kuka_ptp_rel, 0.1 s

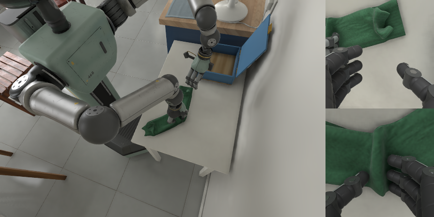R joints 104 4 -116 94 -61 11 107, 495 38 22, 2 5 -100, 28 96 5, 24, tips 0 -24 145, 23 20 146, 0 17 146, -23 20 146. L joints 121 47 -123 107 -63 27 49, 512 220 126, -5 -26 -96, 18 95 -26, 49, tips 0 34 145, 23 -33 147, 0 -33 147, -23 -33 147. Torso joints 638. Base. Camera 665 -262 829, -29 34 -89, 87 49 -10

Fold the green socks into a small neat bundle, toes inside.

R: PTP_REL {A1 0.02, A2 0.22, A3 0.01, A4 0.31, A5 -0.01, A6 -0.13, A7 0.06}
R: GRIP(16.1)
R: SET_thumb({thumb_x 0.0, thumb_y 1.2, thumb_z 0.0})
R: SET_index({index_x 0.0, index_y -1.4, index_z 0.0})
R: SET_middle({middle_x 0.0, middle_y -2.1, middle_z -0.4})
R: SET_ring({ring_x 0.0, ring_y -1.1, ring_z 0.0})
L: GRIP(49.5)
